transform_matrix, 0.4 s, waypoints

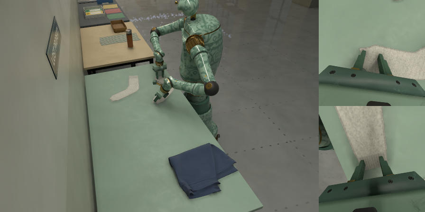R 319 -9 834, 0 0 -100, 88 47 0, 41. L 328 311 838, 46 -26 -85, -50 -87 0, 35. Base. Camera 218 1580 1791, 6 -78 -63, -100 -5 -3
right matrix: -0.467 0.884 -0.004 0.319 0.884 0.467 -0.001 -0.009 0.001 -0.004 -1.000 0.834; gripper: 0.041
left matrix: 0.735 -0.499 0.459 0.328 -0.425 -0.866 -0.262 0.311 0.529 -0.002 -0.849 0.838; gripper: 0.035
base: 0.000 0.000 0.000

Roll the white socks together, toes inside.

right matrix: -0.459 0.888 0.001 0.319 0.888 0.459 0.007 -0.009 0.005 0.004 -1.000 0.832
left matrix: 0.735 -0.499 0.459 0.328 -0.424 -0.867 -0.263 0.311 0.529 -0.001 -0.849 0.834
base: 0.000 0.001 0.000
